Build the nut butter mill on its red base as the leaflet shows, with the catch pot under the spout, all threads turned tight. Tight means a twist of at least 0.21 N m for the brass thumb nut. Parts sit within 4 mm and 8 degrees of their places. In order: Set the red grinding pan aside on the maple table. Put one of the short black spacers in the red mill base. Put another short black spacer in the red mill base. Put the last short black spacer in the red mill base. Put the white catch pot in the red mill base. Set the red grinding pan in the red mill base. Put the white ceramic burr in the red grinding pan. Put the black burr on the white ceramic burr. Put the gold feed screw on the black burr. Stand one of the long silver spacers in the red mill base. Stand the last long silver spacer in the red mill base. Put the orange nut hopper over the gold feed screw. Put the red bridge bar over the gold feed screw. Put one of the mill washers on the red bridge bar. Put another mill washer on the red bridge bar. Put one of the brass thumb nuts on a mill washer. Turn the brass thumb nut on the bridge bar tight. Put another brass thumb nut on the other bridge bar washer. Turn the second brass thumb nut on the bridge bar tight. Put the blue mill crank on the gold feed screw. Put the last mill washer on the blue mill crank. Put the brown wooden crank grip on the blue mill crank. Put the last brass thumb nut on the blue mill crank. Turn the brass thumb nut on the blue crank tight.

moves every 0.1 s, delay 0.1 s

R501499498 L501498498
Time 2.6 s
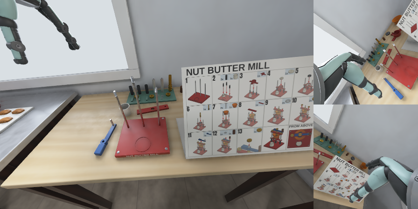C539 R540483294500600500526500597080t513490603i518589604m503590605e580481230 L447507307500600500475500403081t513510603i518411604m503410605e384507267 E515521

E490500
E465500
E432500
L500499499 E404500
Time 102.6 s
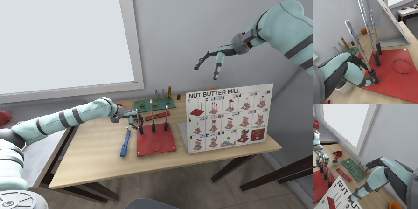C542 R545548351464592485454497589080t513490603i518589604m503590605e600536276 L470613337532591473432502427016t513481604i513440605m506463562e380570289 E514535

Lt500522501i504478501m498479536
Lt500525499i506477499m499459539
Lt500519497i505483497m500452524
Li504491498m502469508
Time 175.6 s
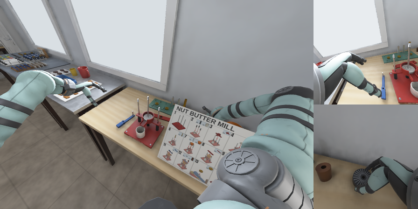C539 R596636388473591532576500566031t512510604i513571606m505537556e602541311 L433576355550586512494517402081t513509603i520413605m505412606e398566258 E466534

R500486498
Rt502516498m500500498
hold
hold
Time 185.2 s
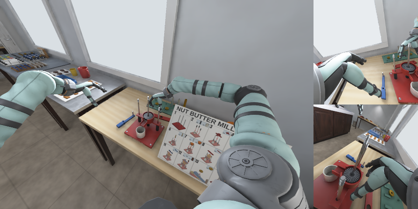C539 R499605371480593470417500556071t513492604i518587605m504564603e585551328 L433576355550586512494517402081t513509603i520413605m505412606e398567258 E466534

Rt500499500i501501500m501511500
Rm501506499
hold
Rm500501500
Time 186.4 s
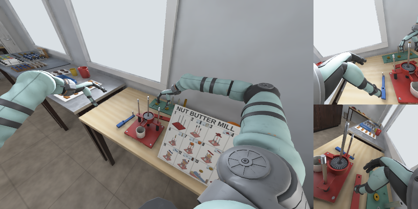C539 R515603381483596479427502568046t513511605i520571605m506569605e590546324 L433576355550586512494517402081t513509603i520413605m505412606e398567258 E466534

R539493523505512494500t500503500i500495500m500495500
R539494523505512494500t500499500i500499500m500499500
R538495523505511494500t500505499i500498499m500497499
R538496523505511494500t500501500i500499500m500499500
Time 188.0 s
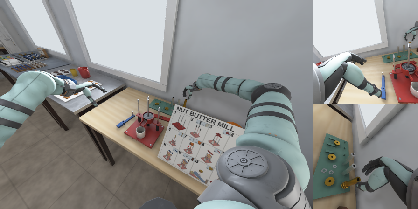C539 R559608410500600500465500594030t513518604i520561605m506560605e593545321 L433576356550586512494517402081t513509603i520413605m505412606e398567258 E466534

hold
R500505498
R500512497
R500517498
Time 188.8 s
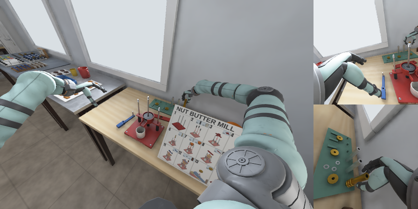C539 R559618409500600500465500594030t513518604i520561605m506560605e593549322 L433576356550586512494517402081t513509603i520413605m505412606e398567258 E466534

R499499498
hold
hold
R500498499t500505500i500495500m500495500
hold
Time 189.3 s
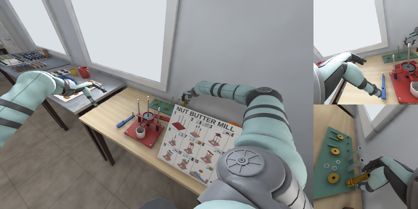C539 R559619409500600501464500593028t513519604i520560605m506560605e592550323 L433576356550586512494517402081t513509603i520413605m505412606e398567258 E466534

Ri500495500m500495500
Rt500504500i500495500m500495500
Rt500504500i500495500m500495500
Ri500495500m500495500
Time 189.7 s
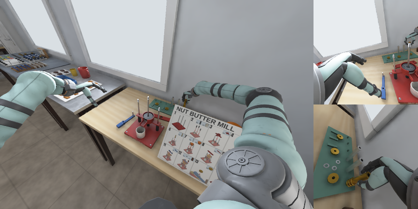C539 R559619409500600501464500593018t513523604i520554605m506554605e592550323 L433576356550586512494517402081t513509603i520413605m505412606e398567258 E466534

Rt500504500i500495500m500495500
Rt500499500i500498500m500495500
Ri499500500m500497500
Rt500507498i499497499m500498499
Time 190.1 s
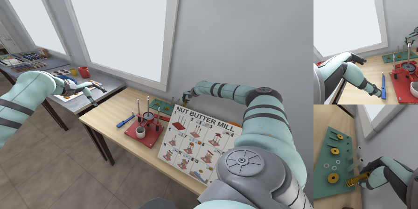C539 R559619409500600501464500593013t513524605i520550606m506549606e592550323 L433576356550586512494517402081t513509603i520413605m505412606e398567258 E466534

Rt501515496i499494498m499497498
Rt501511497i499495498m500498498
R499496498t501511497i499494498m500497498
R499492498m500496498
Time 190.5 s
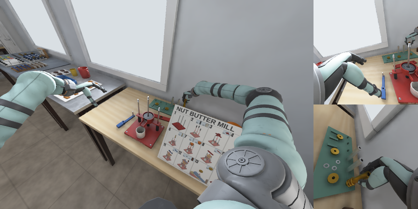C539 R559619409500600500464500593010t513526604i520550605m505549605e592550323 L433576356550586512494517402081t513509603i520413605m505412606e398567258 E466534

R500487499t501511497i499493498
R500484498
R500482498
R500483498t502513496i499492497m499495498
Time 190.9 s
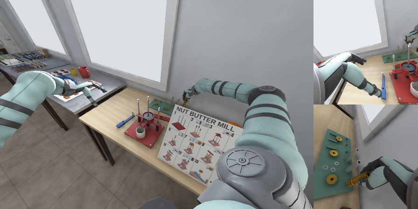C539 R559614409500600501465500593010t513527604i520550606m506549605e593548322 L433576355550586512494517402081t513509603i520413605m505412606e398567258 E466534

R499488498t502515495i498491497m499494497
hold
Rt502516495i498490497m500494498
Rm500494498
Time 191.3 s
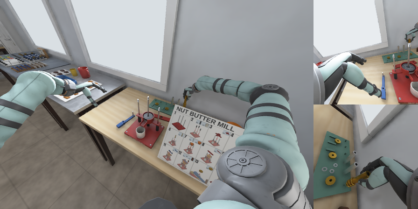C539 R559611409500600501464500593009t513527604i520550606m505548604e593547321 L433576355550586512494517402081t513509603i520413605m505412606e398567258 E466534

hold
R496494496
R489488491
R481480486i497489496m500494497
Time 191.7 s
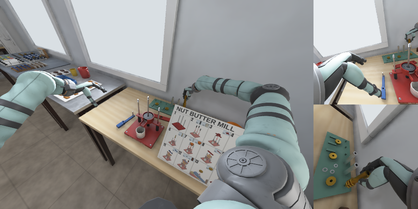C539 R558610408501600501464500593008t513528604i521550606m505548605e593546321 L433576355549586512494517402081t513509603i520413605m505412606e398567258 E466534

R473474481500500501500
R467469477
R464467475
R463466475
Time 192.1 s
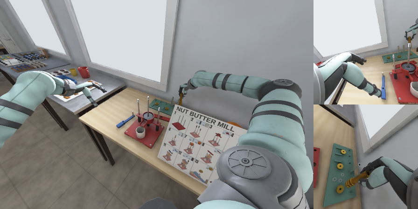C539 R545599401500600501465499594009t513528604i520551606m505547605e595541319 L433576355550586512494517402081t513509603i520413605m505412606e398567258 E466534

R462465475
R462465474500500501500
R462465474
R462465474
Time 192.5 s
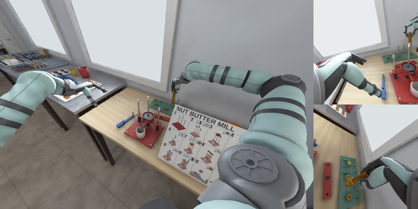C539 R529585390499600501465498594009t513528604i520551606m505547605e594537319 L433576356550586512494517402081t513509603i520413605m505412606e398567258 E466534

R462466474501499501500e486495510
R462466474
R462465474
R463465475
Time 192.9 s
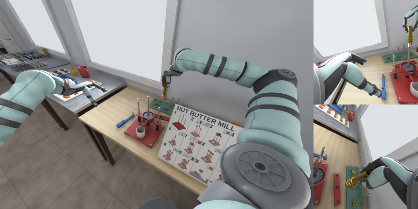C539 R510568378498600502464497593009t513528604i520551606m505547605e587534324 L433576355549586512494517402081t513509603i520413605m505412606e398566258 E466534

R463466475
R464467475
R467470477500500501500
R475481482
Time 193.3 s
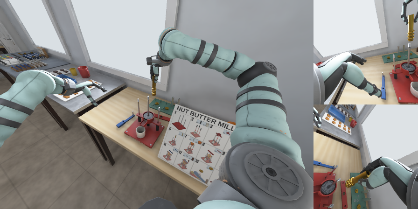C539 R497556370498600502464497593009t513528604i520551606m505547605e578531329 L434576355549586512494517402081t513509603i520413605m505412606e399566258 E466534

R485496489
R494504494t501514495i498488495m500495498
R499503497
hold
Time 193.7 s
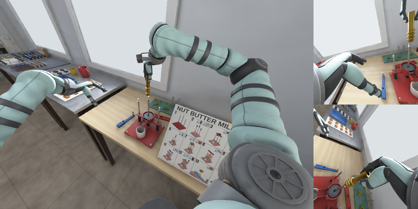C539 R491555366498600502464497593009t513527604i520550606m505547605e573530331 L434576355550586512494517402081t513509603i520413605m505412606e399566258 E466534

hold
R499498498
hold
hold
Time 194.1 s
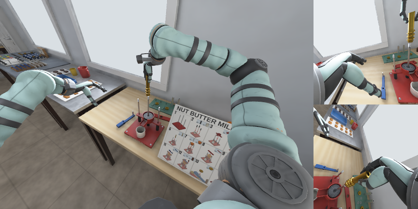C539 R491556366498600502464497593009t513527604i520550605m505547605e572530331 L434576355550586512494517402081t513509603i520413605m505412606e399566258 E466534

hold
R501498499502500499500
R501498499503500499500
hold
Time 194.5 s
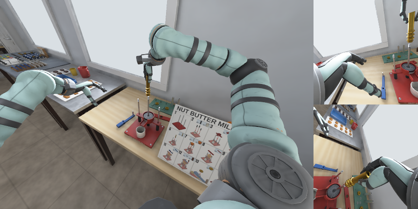C539 R491556366498600504464495593009t513527604i520550605m505547605e573530331 L434576355550586512494517402081t513509603i520413605m505412606e399566258 E466534

R500498499
hold
hold
hold
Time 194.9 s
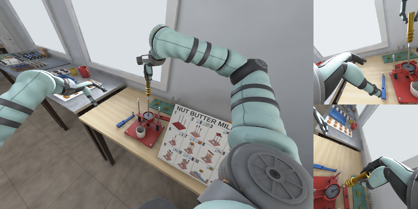C539 R491556367498600505464495593009t513527604i520550605m505547605e573530331 L434576355550586512494517402081t513509603i520413605m505412606e399566258 E466534

R500499498
R500501498
R500502498
R500502498
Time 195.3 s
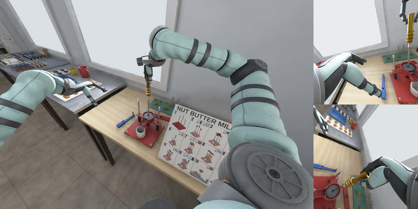C539 R491557367498600505464495593009t513527604i520550605m505547605e573530331 L434576355550586512494517402081t513509603i520413605m505412606e399566258 E466534

R500502498
R500502498
hold
hold
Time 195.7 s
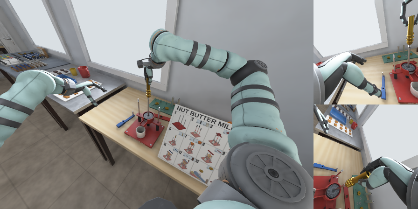C539 R491559367498600505464495593009t513527604i520550605m505547605e573531331 L434576355550586512494517402081t513509603i520413605m505412606e399566258 E466534

R499498499
hold
R500498498
hold
hold
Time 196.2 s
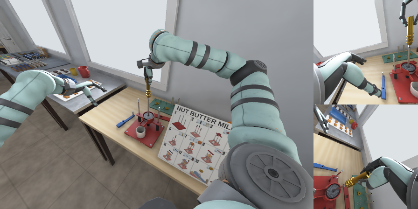C539 R491559367498600505464495593009t513527604i520550605m505547605e573531331 L434576355550586512494517402081t513509603i520413605m505412606e399566258 E466534

hold
R499508498
R499519498
R500530498
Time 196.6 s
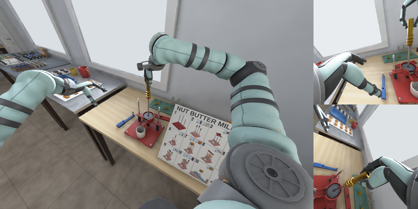C539 R491562367499600505464495593009t513527604i520550605m505547605e573532331 L434576355550586512494517402081t513509603i520413605m505412606e399566258 E466534

R500538498
R500543499
R500543499
R500539498
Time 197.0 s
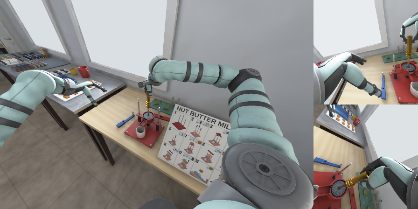C539 R491580367499600505464495593009t512526604i519549605m505547605e575538332 L434576355549586512494517402081t513509603i520413605m505412606e399566258 E466534

R499534498
R499523498t503516495m500497498
R500514498
R500506498
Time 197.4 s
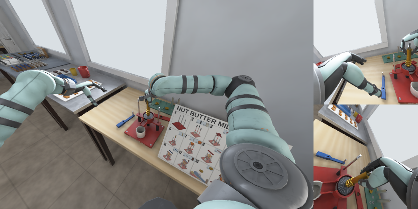C539 R491593367499600505464495593009t512526604i519549605m506547605e575545333 L434576355550586512494517402081t513509603i520413605m505412606e399566258 E466534

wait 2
R500499499t501508498i499494498m500498499
Rt500499500i500499500m500499500
Ri500501500m500501500
Rt500499500i500502500m500502500
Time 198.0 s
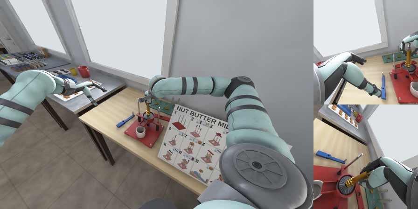C539 R491594367498600505464495593011t512525605i520550606m506547605e575546333 L434576355550586512494517402081t513509603i520413605m505412606e399566258 E466534

Rt500499500i500502500m500503500
Rt500498500i500503500m500503500
Rt501491500i500509500m500510501
Rt501492500m500510501
Rt500496500m500508500
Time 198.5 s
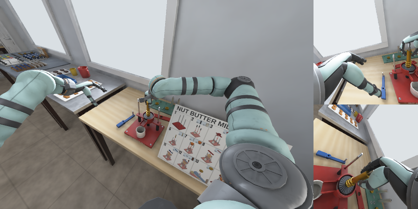C539 R491595367498600505464495593019t512522605i520555606m506552605e575546333 L434576355550586512494517402081t513509603i520413605m505412606e399566258 E466534

hold
Rt500501500
hold
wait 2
R499488498
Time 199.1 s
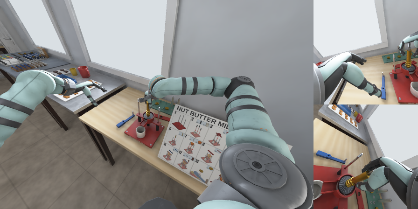C539 R491595367498600505464495593030t513518605i520561606m506560605e575546333 L434576355550586512494517402081t513509603i520413605m505412606e399566258 E466534

R499476498
R499464498
R502458500
R513471510500501499500
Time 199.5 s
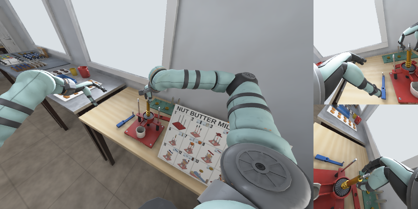C539 R491583367498600505464495593030t513518605i520561606m506560605e575542333 L434576355550586512494517402081t513509603i520413605m505412606e399566258 E466534

R526491522499503499500
R535505529499503500500
R539513532499503500500e519500489
R540516533500504500500
